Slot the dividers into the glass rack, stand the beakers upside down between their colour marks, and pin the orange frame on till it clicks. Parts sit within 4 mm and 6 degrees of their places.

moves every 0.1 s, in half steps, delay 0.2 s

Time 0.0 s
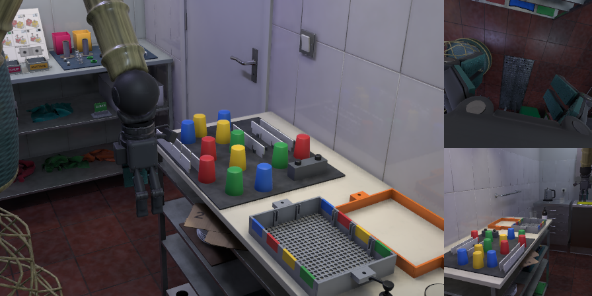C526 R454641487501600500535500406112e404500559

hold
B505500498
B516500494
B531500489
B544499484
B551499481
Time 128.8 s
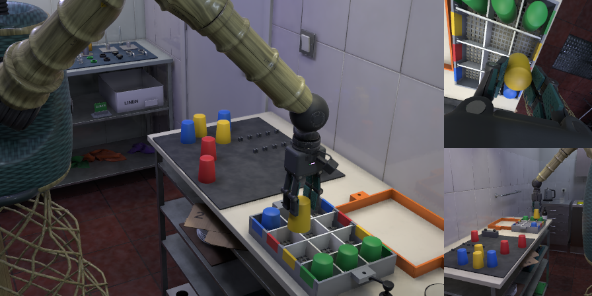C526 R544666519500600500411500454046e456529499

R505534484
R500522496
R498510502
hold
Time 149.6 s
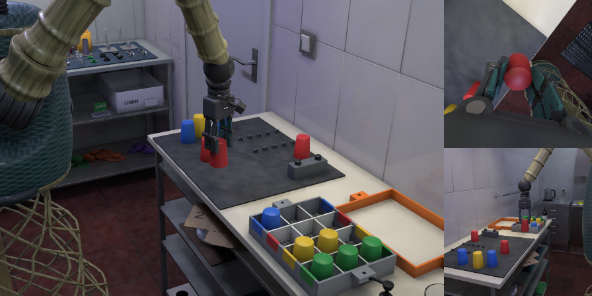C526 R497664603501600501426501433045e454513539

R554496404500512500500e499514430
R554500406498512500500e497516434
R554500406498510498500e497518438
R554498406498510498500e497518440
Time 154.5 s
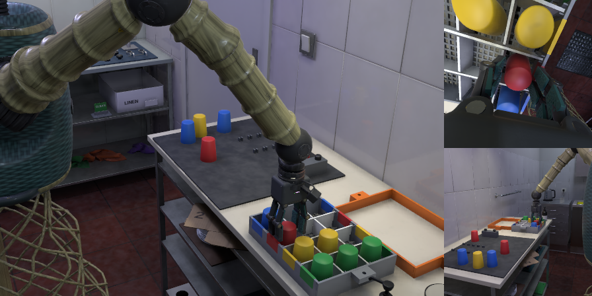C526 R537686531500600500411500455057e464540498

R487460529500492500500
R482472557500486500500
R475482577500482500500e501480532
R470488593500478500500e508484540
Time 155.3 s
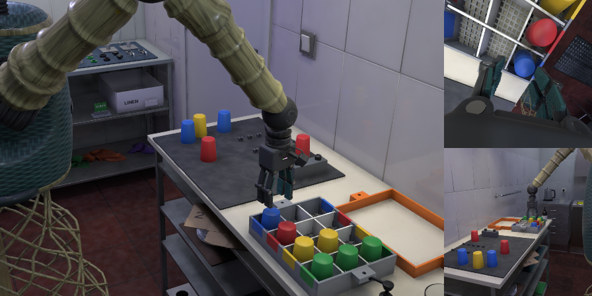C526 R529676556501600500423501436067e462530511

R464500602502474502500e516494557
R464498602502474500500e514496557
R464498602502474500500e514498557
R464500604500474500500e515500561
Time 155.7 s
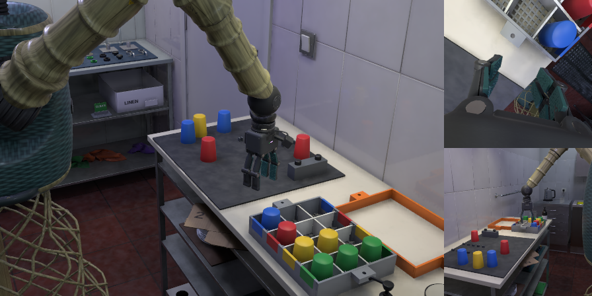C526 R520676582501600500439500421067e466528524

R464500604500474500500
R464500602502474500500
R464500602502476502500e513506560
R464500602502476502500e512510558
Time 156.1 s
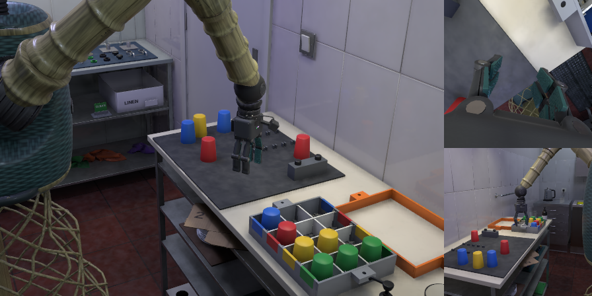C526 R513676602501600499454500411067e469527540

R466500602502474500500e511510562
R466500602500474500500e509510564
R464498602500474500500e509512566
R464500602502474500500e507514566
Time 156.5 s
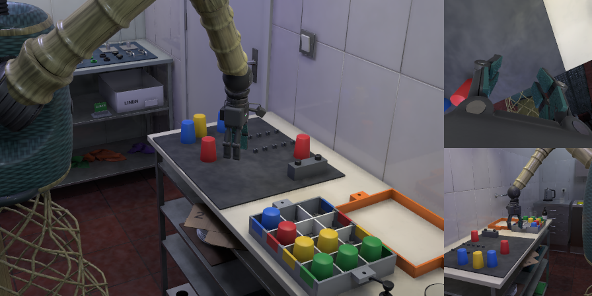C526 R506676624501600500472500404067e471529555

R466500602502474500500e507516566
R466500602502474500500e505520566
R464500602500474500500e505522566
R464500602500474500500e503524566
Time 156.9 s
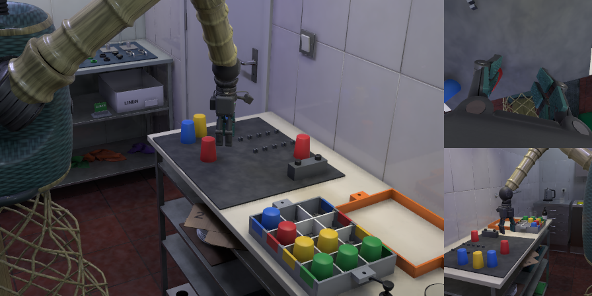C526 R498676647501600500492500400067e472533570

R464500602502474500500e501524568
R464500602502474500500e499526566
R464500602502476500500e499528568
R466500604502476500500e497530568
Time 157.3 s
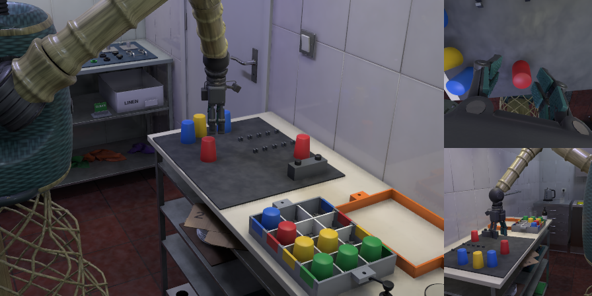C526 R491675670501600500512500401067e472538585

R466500602500474500500e495532568
R466500596500476500500e493534564
R470500587502478500500e490532558
R475500573502480500500e492528548
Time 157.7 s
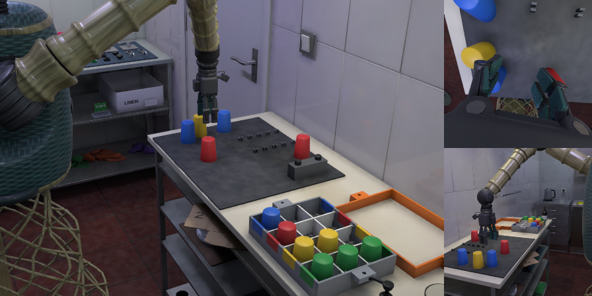C526 R482676695501600499533499406067e471546601

R478500559502484500500e494522538
R486500539502490500500e495514526
R491498524502494500500e497508516
R496498510e498504506
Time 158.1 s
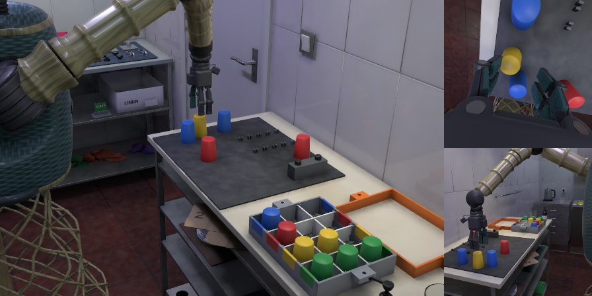C526 R477676708500600500544500410067e469551610

Re500502502
hold
hold
hold
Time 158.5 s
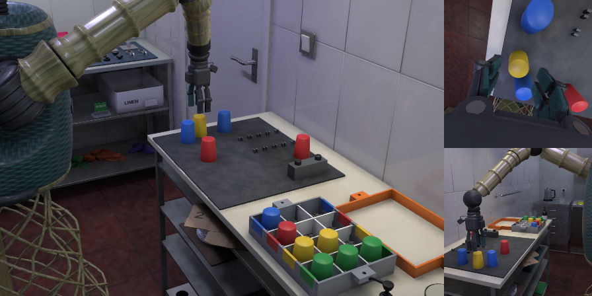C526 R477676710500600500545500411067e469551611

hold
R500500498
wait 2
R500500500
hold
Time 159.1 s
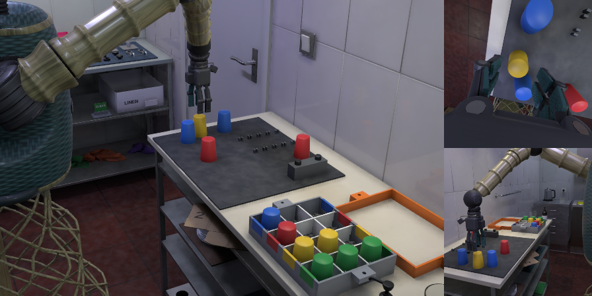C526 R477676710501600501545500411067e469551610

hold
R500518500
R500536500
R500546500
R500544500e505524514
R500532500e504520510
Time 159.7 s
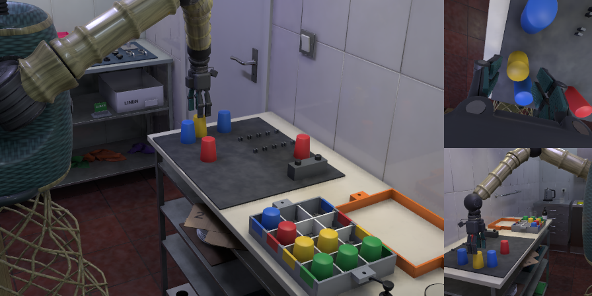C526 R477684709500600500545500411067e470554613

R500520500e502514508
R500508500e502506504
R498502500e500502502
hold
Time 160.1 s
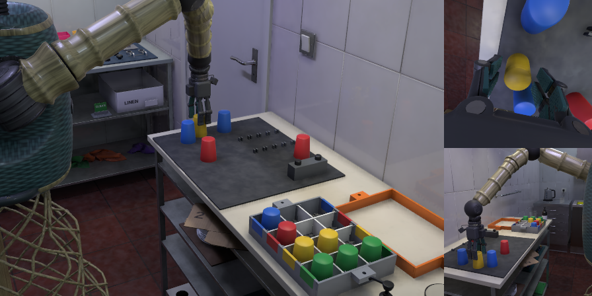C526 R477688710500600500545500411067e471558614

R500500498498500500476
hold
hold
hold
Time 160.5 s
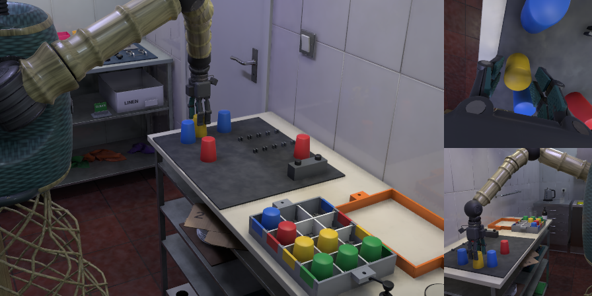C526 R477687709500600500545499411045e470558615

R498498500
R498486500
R500468500
R502446498e497472478
R506428492e499462468
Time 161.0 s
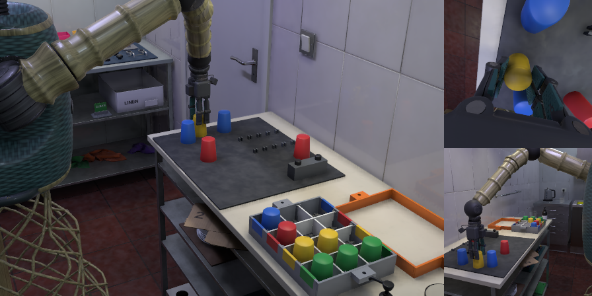C526 R477684709501600500545499411045e470555614

R515416475e500452452
R524414459e501450438
R535432436500500500500e509456426
R545452422e514466417
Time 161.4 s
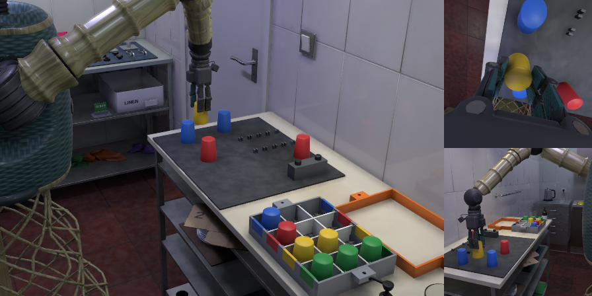C526 R480667704501600500545500411045e469545604

R550472412e518476415
R554488408e520486417
R554496408e521492419
R552500410e519496421
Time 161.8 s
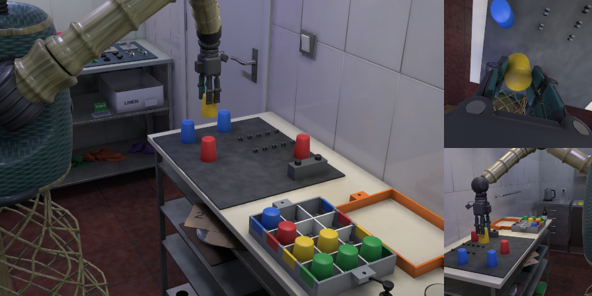C526 R491660685501600500545500411045e473539585

R552500408e515496421
R552500408e513498421
R552500408e511500421
R554498410e509502422
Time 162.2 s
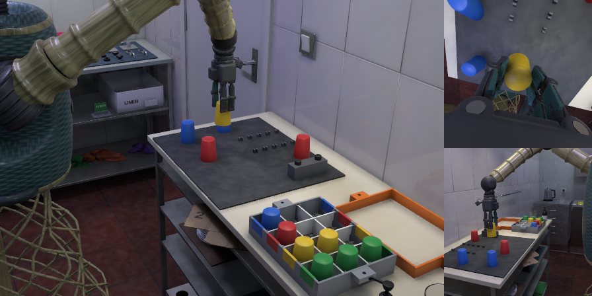C526 R502660665500600500545500411045e477539566

R554500408e505504422
R552500408e503506422
R552498408e503506424
R552498410e501508426
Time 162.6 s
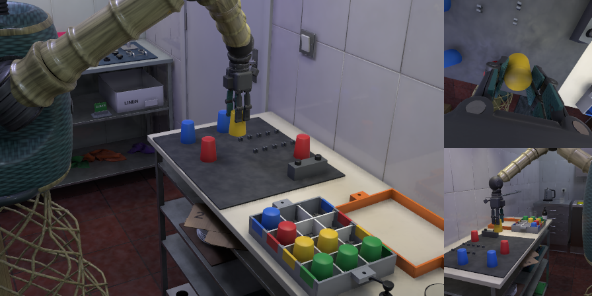C526 R514660644500600500545500411045e478540548

R552500410e499510426
R552500408e497512428
R554498408e495512430
R552500408e493516432
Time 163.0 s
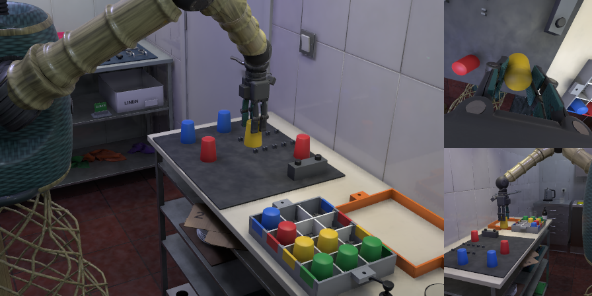C526 R524660626500600500545500411045e478542531

R552500410e493518434
R552500410e491516438
R552498410e491518440
R552498410e490518442
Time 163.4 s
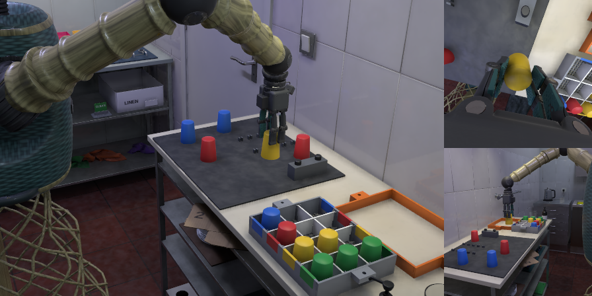C526 R536660605500600500545500411045e477546516

R552500408e490520446
R552500408e490520448
R554500408e492522452
R552498410e492522456
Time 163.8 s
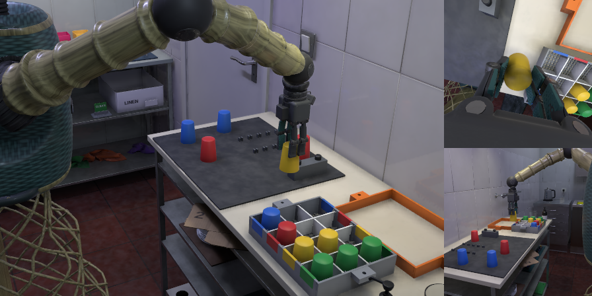C526 R549660582500600500545500411045e475551504

R552500410e492524460
R552498410e492524464
R552498410e493524466
R552498410e497524472
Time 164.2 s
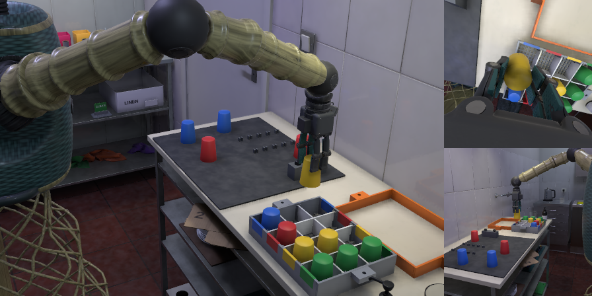C526 R560660564500600500545500411045e473557494

R552504410e499526476
R548510414e501528480
R543524426
R536534440
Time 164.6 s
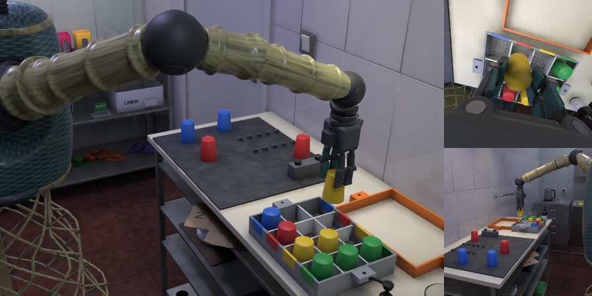C526 R572661541500600500545500411045e473563489

R522544461
R513546477
R504538492
R500522500
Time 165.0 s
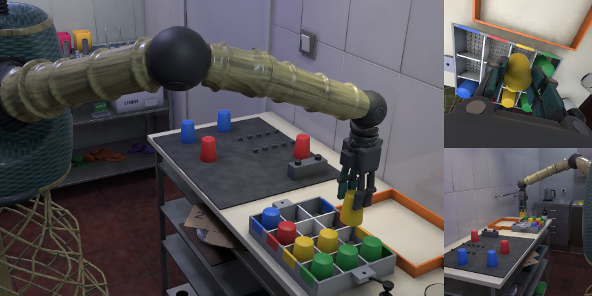C526 R578670531500600500545500411045e475569488

R498508502
R500500502
hold
hold
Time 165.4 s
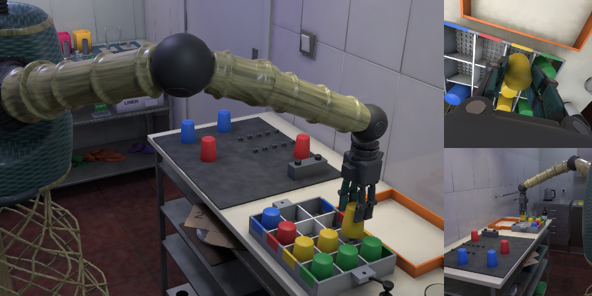C526 R579674531500600500545500411045e476570489

hold
hold
R498496502
R498496504
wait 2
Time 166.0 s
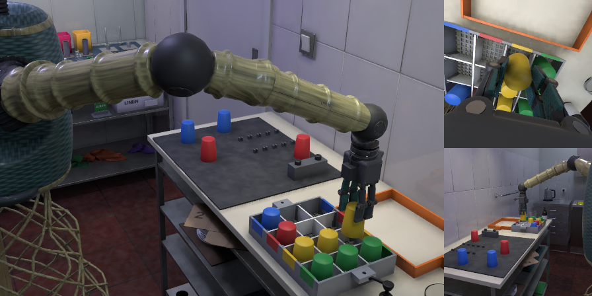C526 R579673531500600500545500411045e476570489

hold
R498514500e502514494
R498534500
R498550498
R498556500
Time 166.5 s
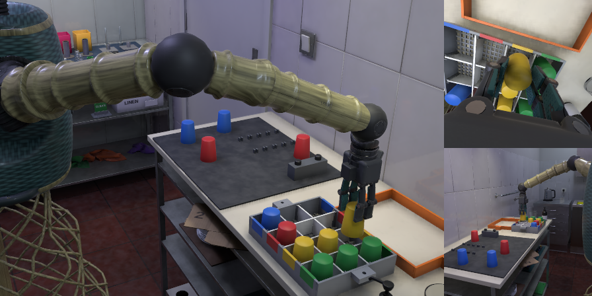C526 R578676531500600500545500411045e477572488

R498544502
R498528502
R498514502
R500506502
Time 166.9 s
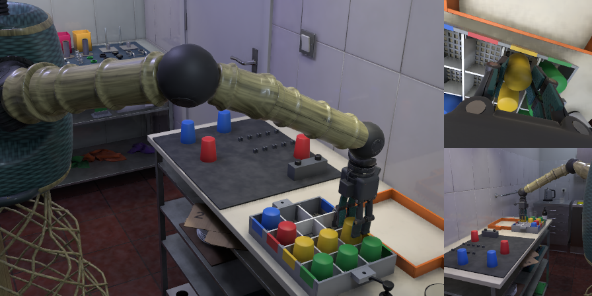C526 R578687531500600500545500411045e479576490

R500502502
R498500500500500500512
R498500500
hold
